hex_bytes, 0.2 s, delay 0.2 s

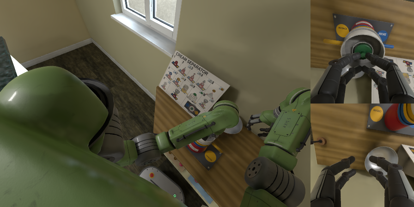R 517 601 248, 0 100 0, -77 0 64, 33, tips 19 -24 147, 18 25 147, -18 24 147, -18 -24 147. L 280 615 253, 17 97 18, -73 0 68, 9, tips 19 14 146, 18 -11 146, -18 -6 145, -18 6 146. Base. Camera 1591, 0 83 56, 100 0 0

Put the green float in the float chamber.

79E87887C8007A7827BC48008008008008008008008008008008008007FF7FA7EF800800800E3C8008178018007DE8048007EA802800816802800800800
